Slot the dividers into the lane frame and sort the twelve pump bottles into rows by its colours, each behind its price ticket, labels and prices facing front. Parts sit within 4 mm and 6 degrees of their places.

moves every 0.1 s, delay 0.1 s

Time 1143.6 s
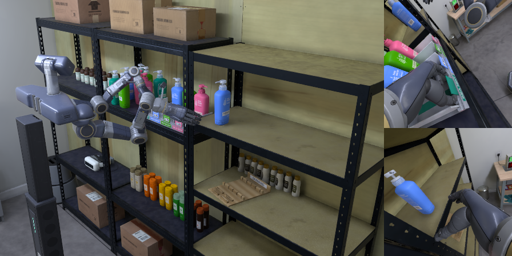C522 R500660708563548561570500428096t515488623i521606624m504606626r488606622l472605602e426698736 L429690818500600500431500573034t515486624i515419626m506456573r490460565l479461559e355685822

Lt501488499i501511499m500500497r500500497
Lt501488499i502512499m500500497r500500497l501499497
Lt502488499m500500497
Lt502492499i501511499m500500497r500500497
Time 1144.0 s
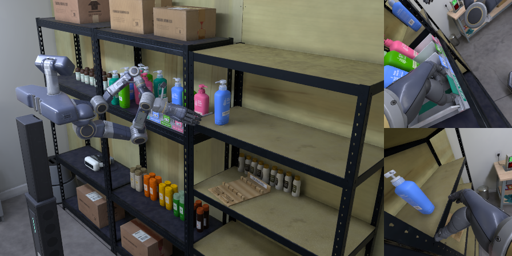C522 R500660708563548561570500428096t515488623i521606624m504606626r488606622l472605602e426698736 L429690818500600500431500573020t514477624i515427625m506456569r490460561l479460555e355684822

Lt501499500i500504500m500500497r500500497l500500498
Lt501503500i500500499m500500497r500499498l500500498
Lt501505501i500498500l500499499
Li501497500m500499500r500499500
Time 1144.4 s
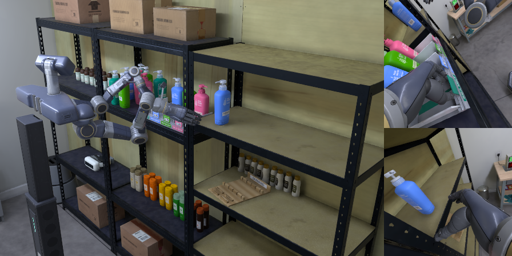C522 R500660708563548561570500428096t515488623i521606624m504606626r488606622l472605602e426698736 L429690818500600500431500573019t514476623i515428625m506456566r490459559l479460553e355685822

Lt501508501i500495501m500500504r500500503l500500503
Lt501510501i500492501m500501507r500501504
Lt501510500i500491500m500501508
Lt502508500i501491500l501502503
